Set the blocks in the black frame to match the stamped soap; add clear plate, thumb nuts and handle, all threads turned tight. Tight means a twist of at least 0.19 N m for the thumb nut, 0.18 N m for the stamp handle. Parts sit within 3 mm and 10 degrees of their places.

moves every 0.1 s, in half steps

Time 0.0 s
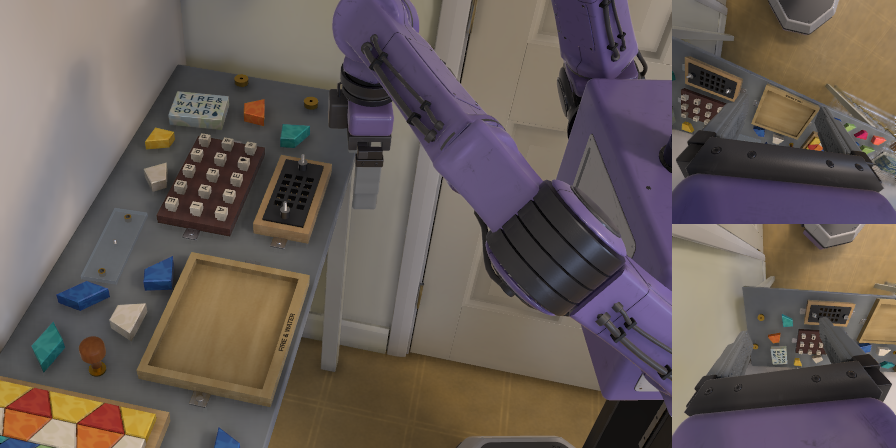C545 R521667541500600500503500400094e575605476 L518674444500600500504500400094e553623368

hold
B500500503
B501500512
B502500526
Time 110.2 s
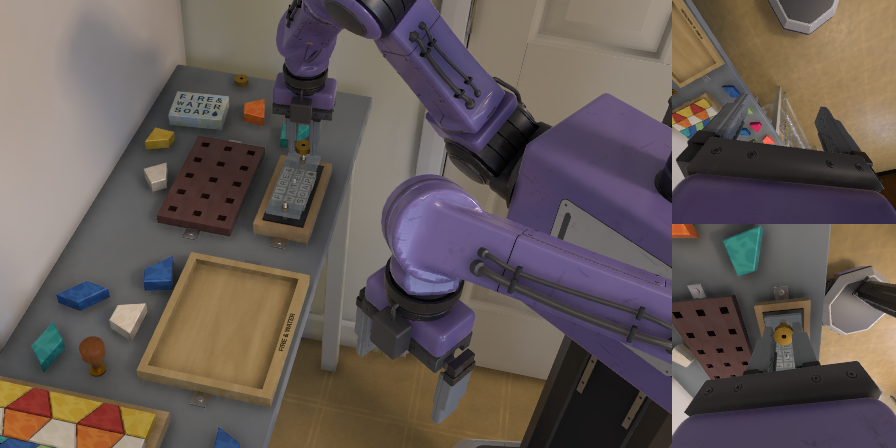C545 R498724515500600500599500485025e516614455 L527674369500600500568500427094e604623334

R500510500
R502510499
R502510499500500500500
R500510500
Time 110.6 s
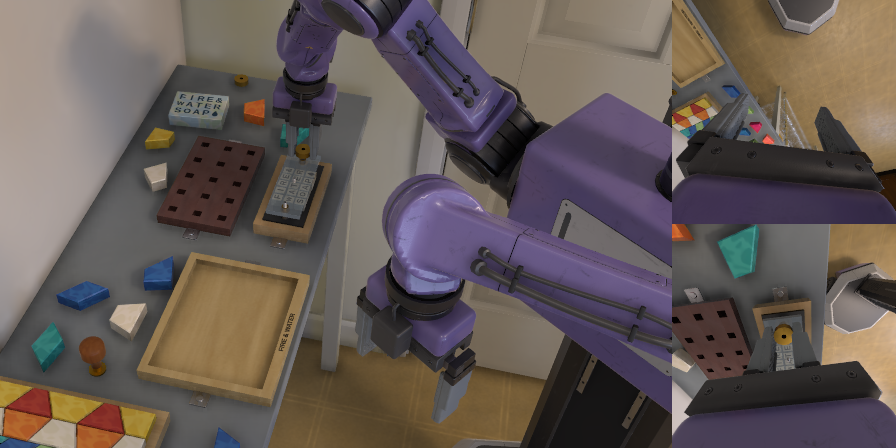C545 R499726515500600500599500484025e515614456 L527674369500600500568500427094e604623334

R500508500
hold
hold
hold
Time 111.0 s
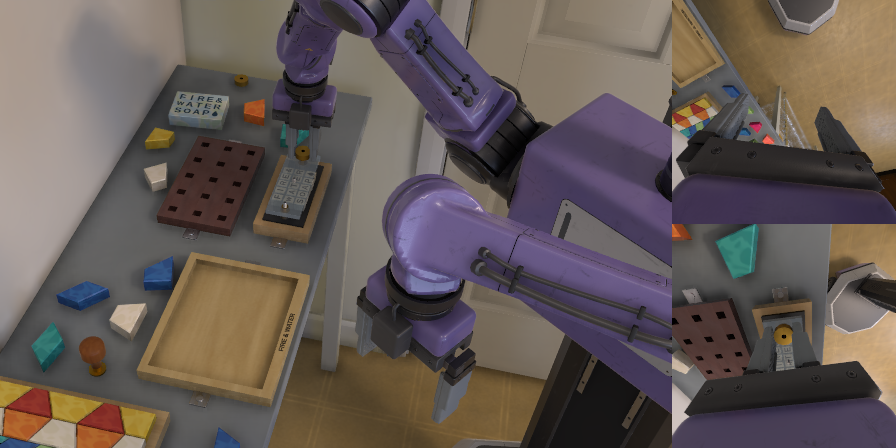C545 R498727515500600500599500484025e515614457 L527674369500600500568500427094e604623334

R500502500500548500500
R500502500500594500500e480520479
R500502500500630500500
R500502500500638500500e472528471
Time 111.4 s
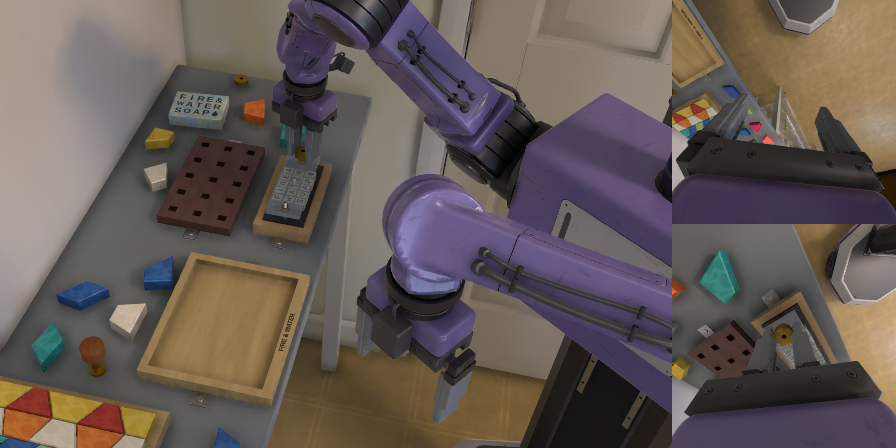C545 R498727515500600500577500436025e512617454 L527674369500600500568500427094e604623334

R500502500500640500500
R500502500500640500500e478526478
R500502500500642500500
R500502500500642500500e484524481
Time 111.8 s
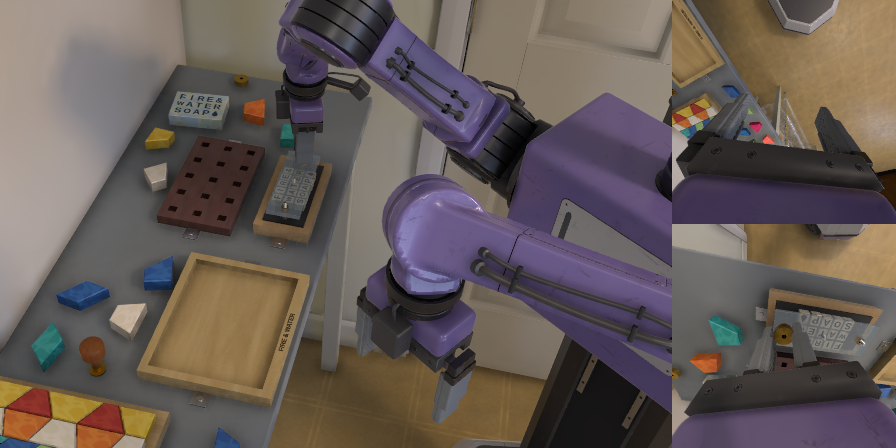C545 R498727515500600500503500400025e509621450 L527674369500600500568500427094e604623334

R501502502500642500500
R501502502500640500500e484522486
R501502502500640500500
R501502502500640500500e487520488
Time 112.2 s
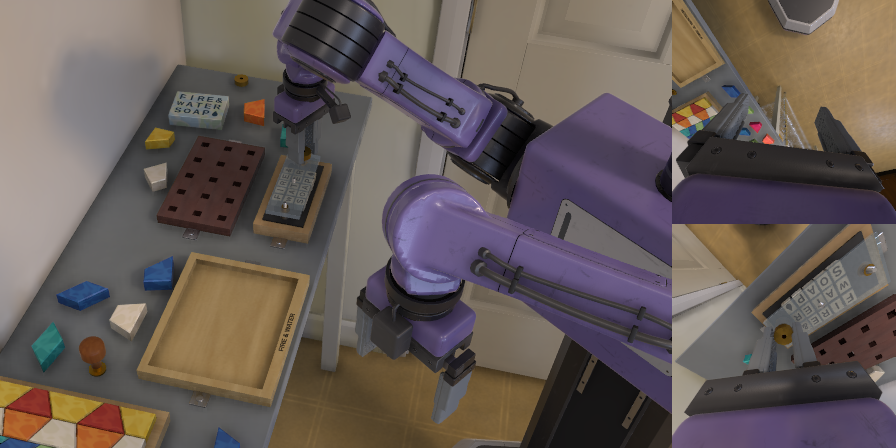C545 R498727516500600500427500432025e506624447 L527674369500600500568500427094e604623334

R501502502500642500500
R501502502500642500500e490518489
R501502502500640500500
R503502501500640500500e491514491
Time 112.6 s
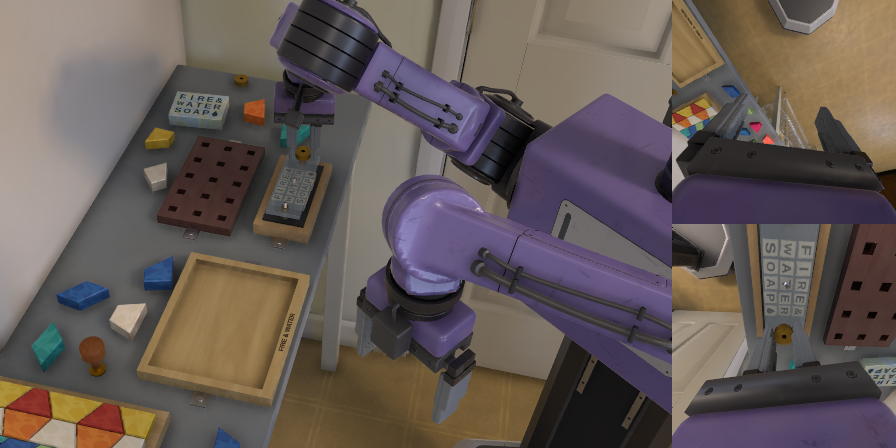C545 R498727516500600500400500509025e505627446 L527674369500600500568500427094e604623334

R503502501500640500500
R502502499500642500500e492512493
R502502499500642500500
R502502499500642500500e493512495
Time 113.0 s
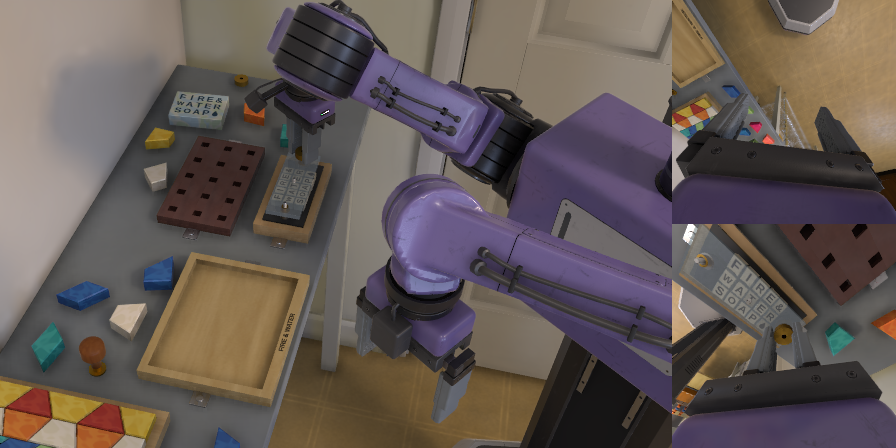C545 R498727516500600500441500581025e504628444 L527674369500600500568500427094e604623334

R502502499500640500500
R502502499500640500500e495510494
R502502499500640500500
R502502499500640500500e496510496
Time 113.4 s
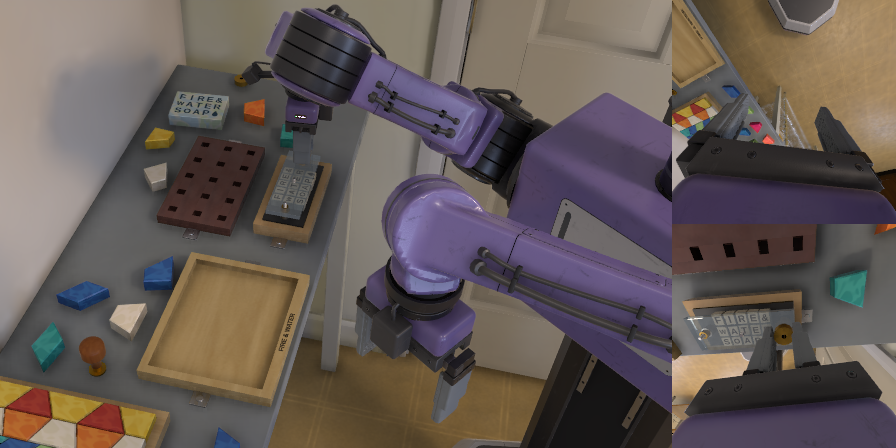C545 R499727516500600500521500598025e503629443 L527674369500600500568500427094e604623334

R502502499500642500500
R502502499500634500500e496510496
R502502499500594500500
R502502499500548500500
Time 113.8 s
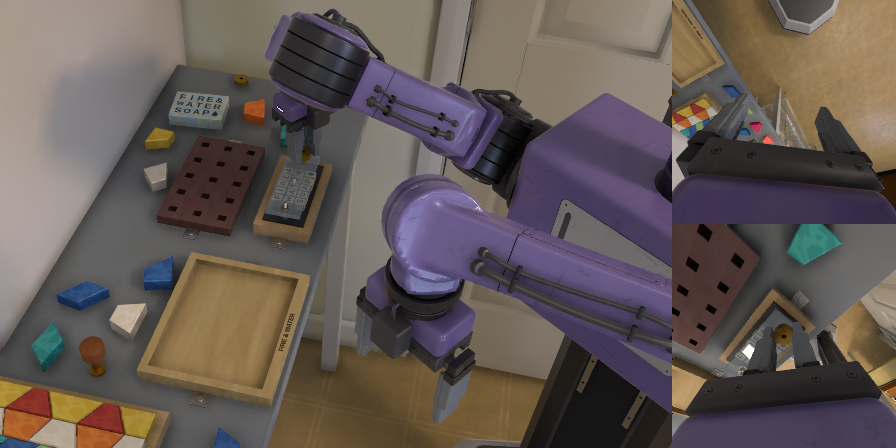C545 R498727515500600500579500561025e503631443 L527674369500600500568500427094e604623334

hold
hold
hold
R500500500
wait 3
R500500500500500500510
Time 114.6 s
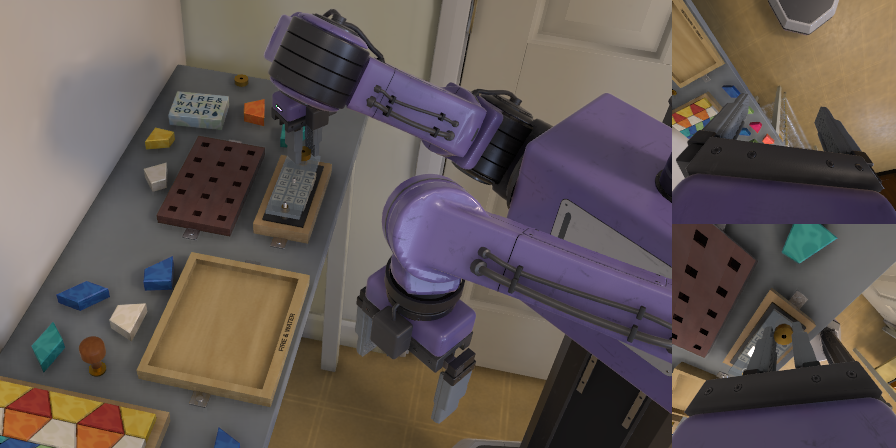C545 R498727515500600500581500558025e503631443 L527674369500600500568500427094e604623334

hold
R500500500500496500500
R500500500500462500500
R500502500500416500500e501498502
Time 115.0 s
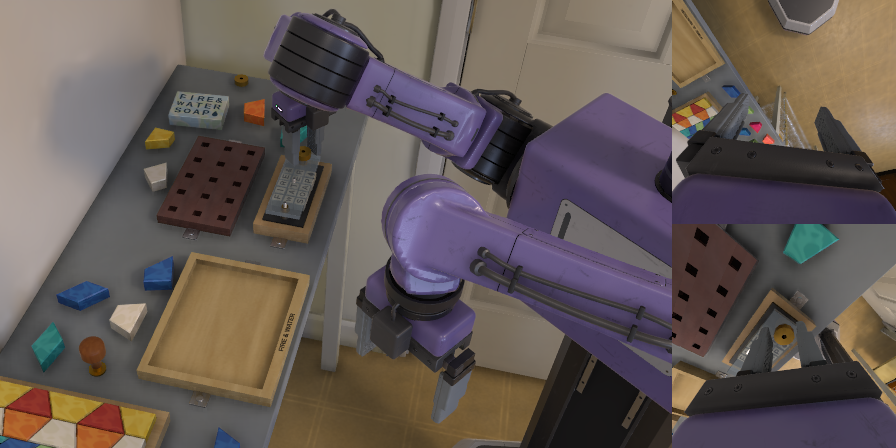C545 R498727515500600500578500563035e503630443 L527674369500600500568500427094e604623334

R500502500500380500500
R500502500500364500500e501498502
R500500500500362500500
R502500499500360500500e502496504
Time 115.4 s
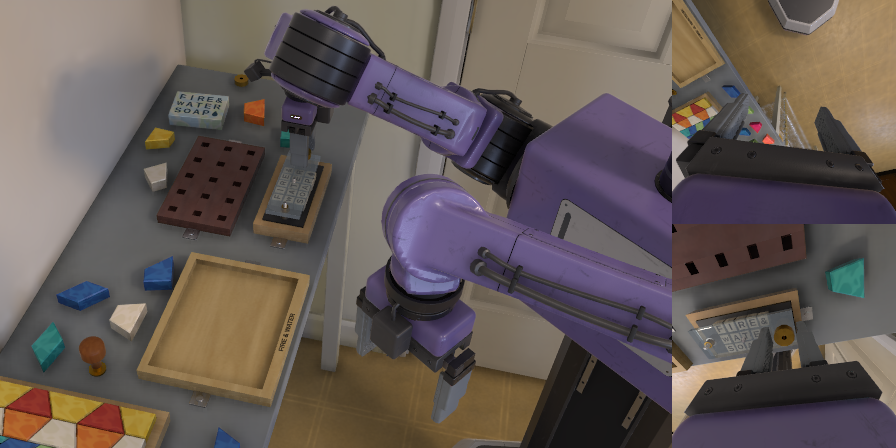C545 R498728516500600500513500599035e503630443 L527674369500600500568500427094e604623334

R502500499500360500500
R502500499500360500500e502494504
R500500500500360500500
R500500500500362500500e503494505
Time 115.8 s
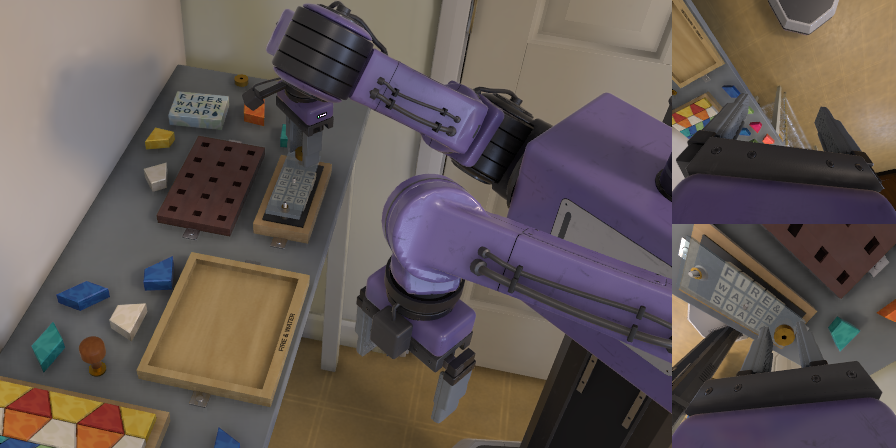C545 R499728515500600500435500576035e504628444 L527674369500600500568500427094e604623334

R500500500500360500500
R500500500500360500500e505494506
R502498499500360500500
R500498500500362500500e505492506
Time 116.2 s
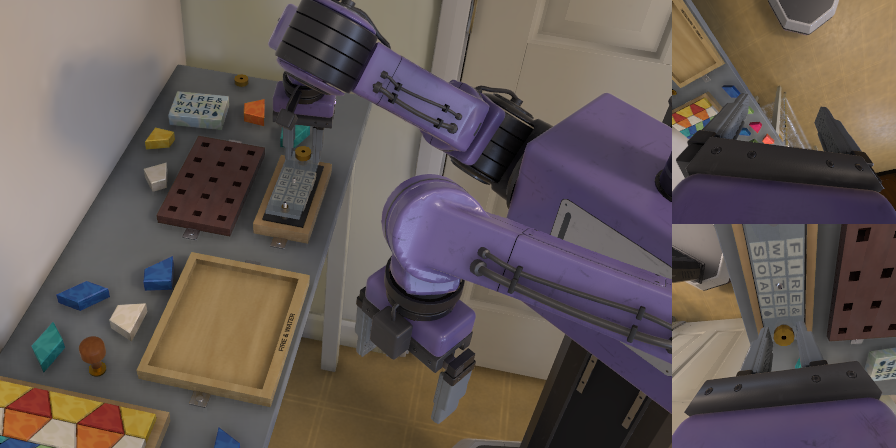C545 R498728515500600500400500501035e505627445 L527674369500600500568500427094e604623334

R500498500500360500500
R501500502500360500500e504490509
R500500500500360500500
R500500500500360500500
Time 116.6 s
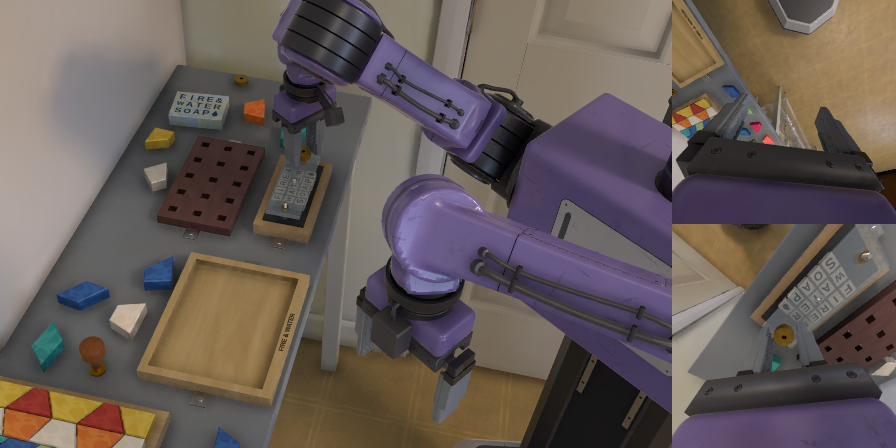C545 R499728516500600500433500426035e506624447 L527674369500600500568500427094e604623334

R500500500500360500500e510484511
R502500499500360500500
R502500499502362499500
R500500500502362499500e514482515
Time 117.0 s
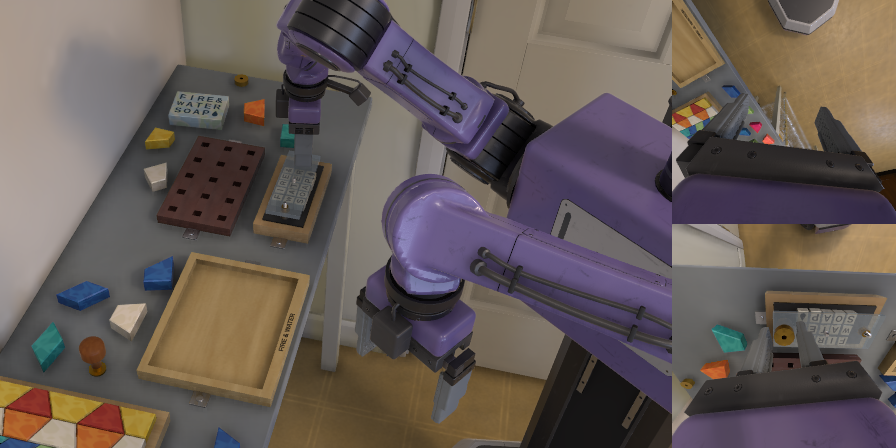C545 R499728515500600500511500401035e508621450 L527674369500600500568500427094e604623334

R500500500500360500500
R500500500500360500500e516482519
R500500500500360500500
R500500500500364500500e519480520
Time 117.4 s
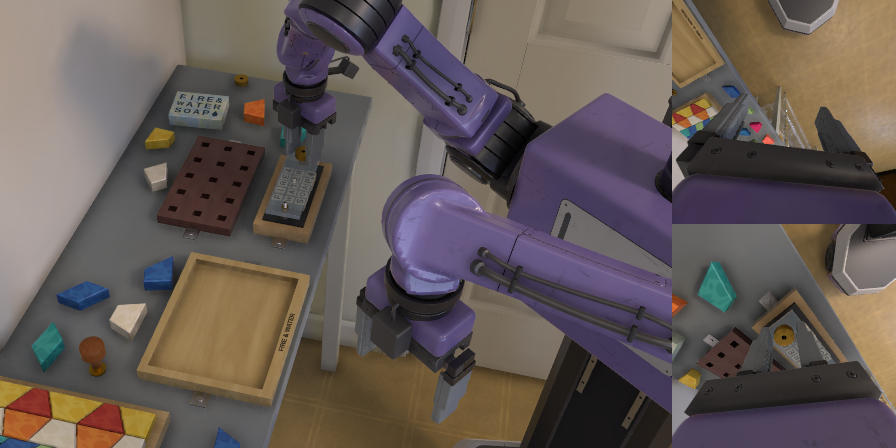C545 R498728516500600500582500442035e511618454 L527674369500600500568500427094e604623334

R500498500500398500500
R500498500500444500500
hold
hold
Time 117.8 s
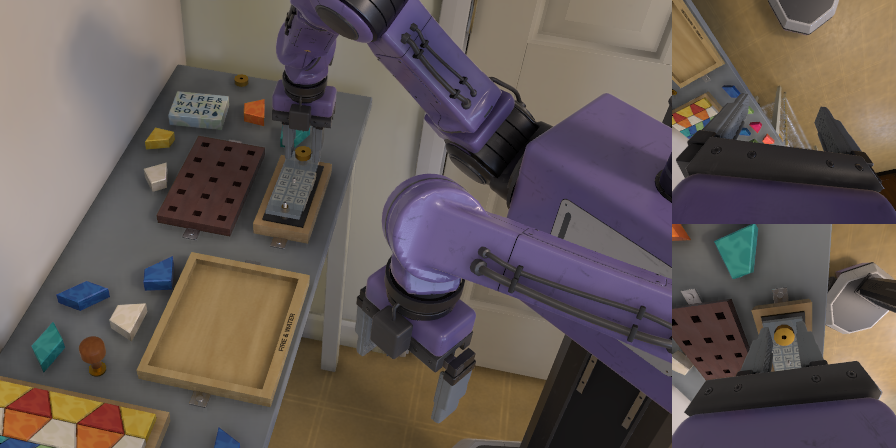C545 R498728516500600500599500484035e513616456 L527674369500600500568500427094e604623335

hold
R502500499500500500485
hold
hold
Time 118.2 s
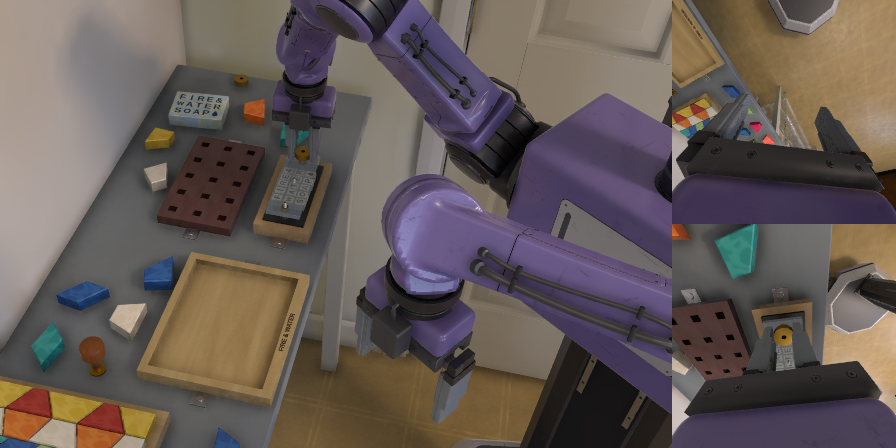C545 R498728515500600500599500484026e514615456 L527674369500600500568500427094e604623335

hold
R500500500500518500500
R500500500500558500500
R500500500500598500500e480518479
R500500500500620500500
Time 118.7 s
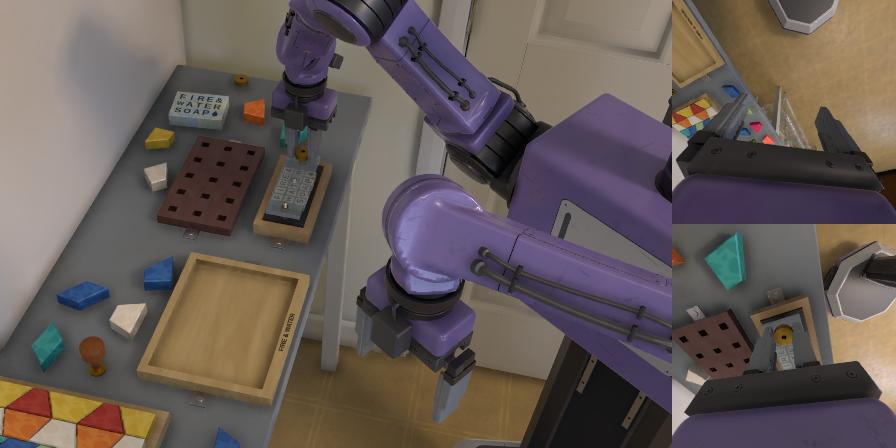C545 R498728515500600500590500457026e512617455 L527674369500600500568500427094e604623334

R500500500500628500500e478524473
R500500500502628499500
R502500499502630499500
R500500500500630500500e484520481
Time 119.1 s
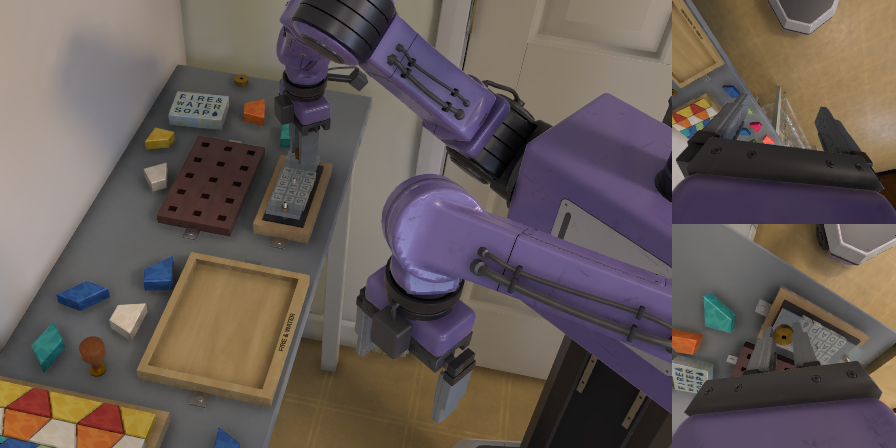C545 R498728515500600500535500406026e509620451 L527674369500600500568500427094e604623334

R500500500500630500500
R500500500500630500500
R500500500500630500500e489518488
R500500500500630500500
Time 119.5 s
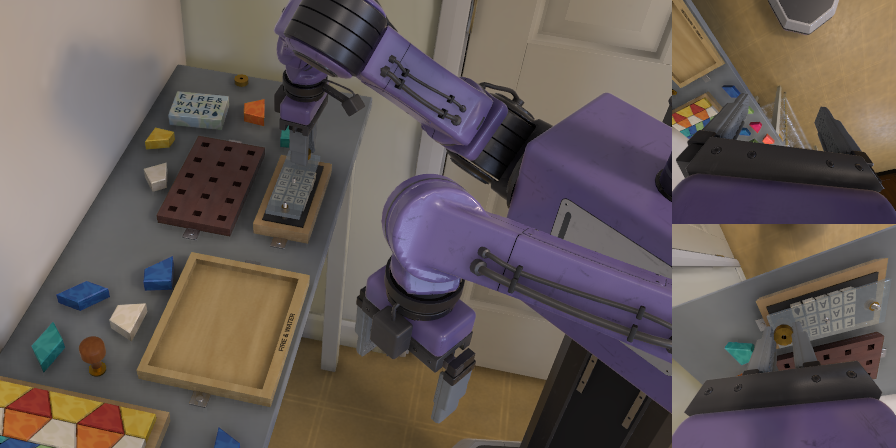C545 R498728515500600500458500409026e507623448 L527674369500600500568500427094e604623334

R500500500500628500500
R500500500500628500500e490514489
R500500500500630500500
R500500500500630500500e490516489
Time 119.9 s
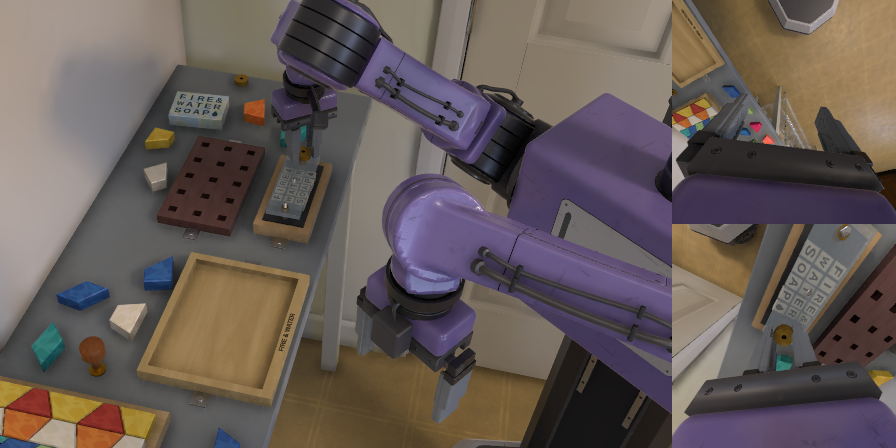C545 R498728515500600500406500465026e505626446 L527674369500600500568500427094e604623334

R500500500500630500500
R502500499500630500500e494512492
R502500499500630500500
R502500499500630500500e495510494
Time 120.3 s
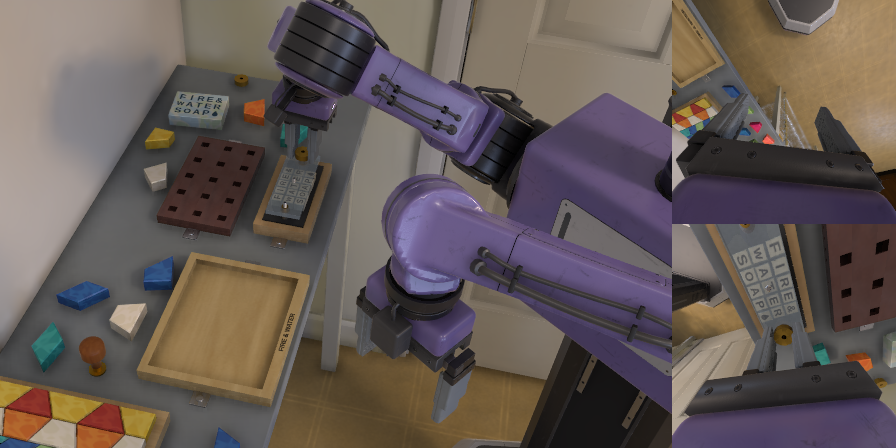C545 R498728515500600500409500542026e504628445 L527674369500600500568500427094e604623334

R502500499500630500500
R502500499500630500500e495510494
R500500500500630500500
R500500500500630500500e494510496
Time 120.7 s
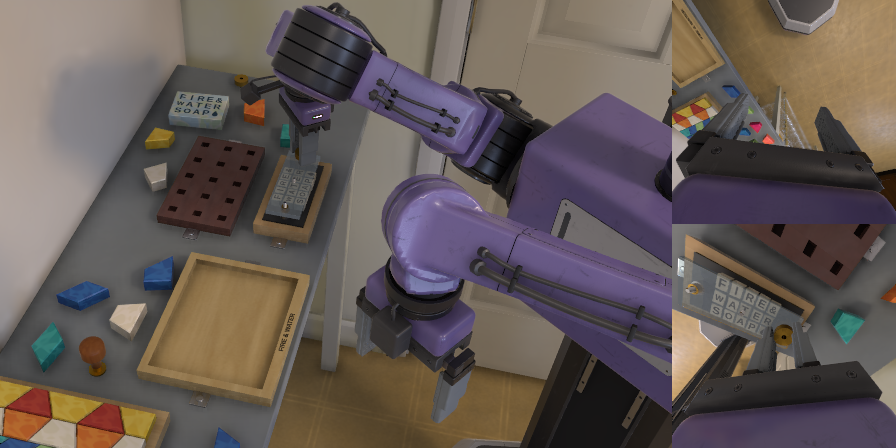C545 R498728515500600500465500594026e503629444 L527674369500600500568500427094e604623334

R500500500500630500500
R500500500500630500500e496508496
R500500500500628500500
R500500500500628500500e497508495
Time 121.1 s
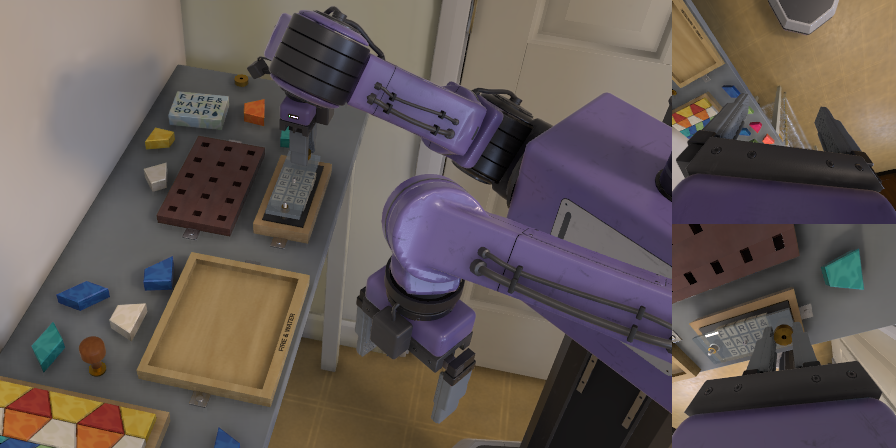C545 R498728516500600500542500591026e503630443 L527674369500600500568500427094e604623334

R500500500500614500500
R500500500500574500500
hold
hold
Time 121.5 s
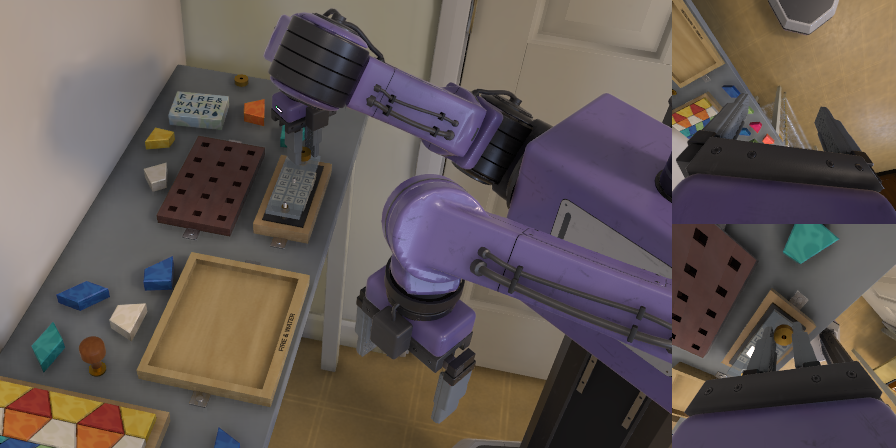C545 R498728516500600500581500559026e503631443 L527674369500600500568500427094e604623334

hold
R500500500500500500510
hold
R502500499500498500500
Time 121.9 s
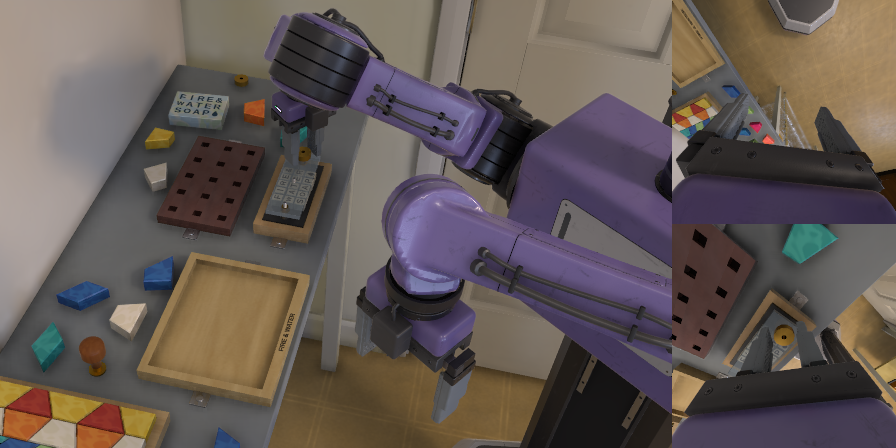C545 R498728516500600500581500558036e503631443 L527674369500600500568500427094e604623334

R502500499500462500500e499502498
R502500499500416500500
R500500500500378500500e501498502
R500500500500364500500
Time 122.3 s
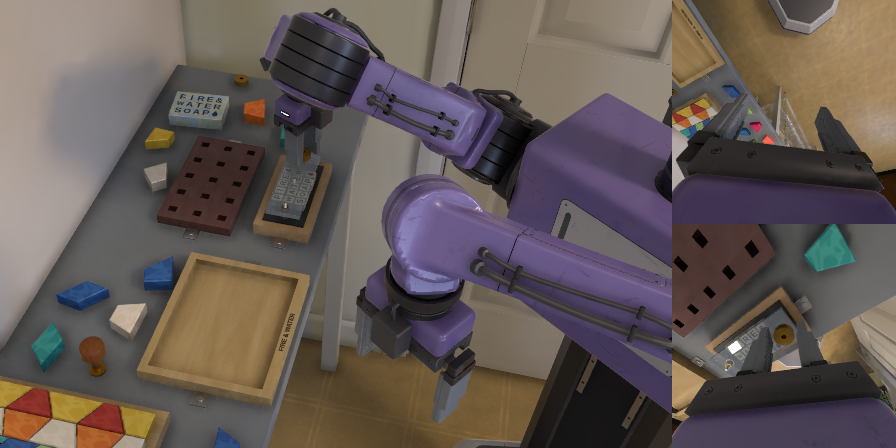C545 R499728515500600500553500585036e503630443 L527674369500600500568500427094e604623334

R500500500500362500500e502496504
R500500500500360500500
R500500500500360500500e502496504
R500500500500360500500
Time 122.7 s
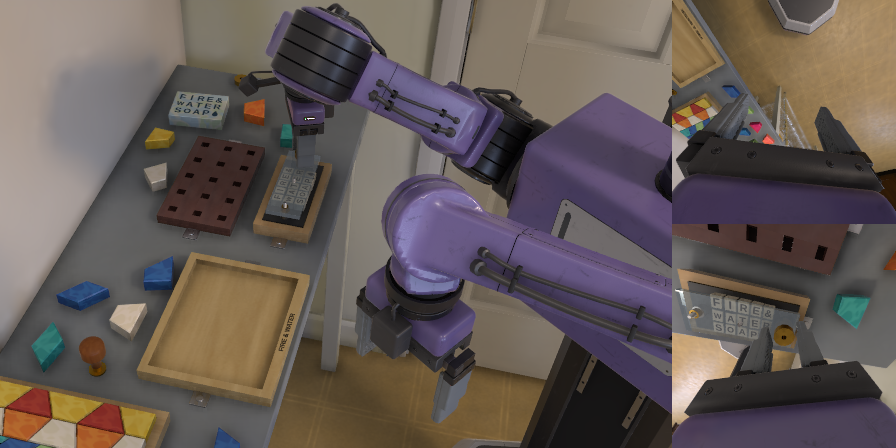C545 R498728515500600500471500596036e504629444 L527674369500600500568500427094e604623334

R500500500500360500500e502496504
R502498499500360500500
R502500499500360500500e503494505
R500500500500362500500
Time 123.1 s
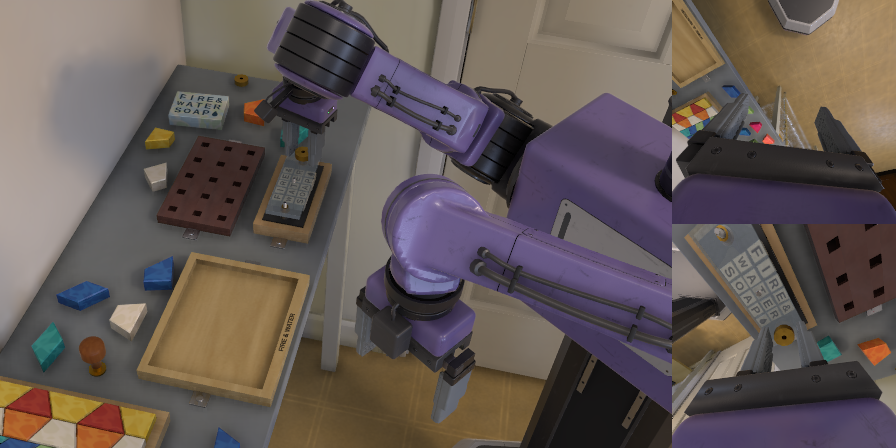C545 R498728515500600500409500542036e504628445 L527674369500600500568500427094e604623334

R500500500499362498500e504494507
R500500500499360498500
R500500500500360500500e505492506
R500498500500360500500
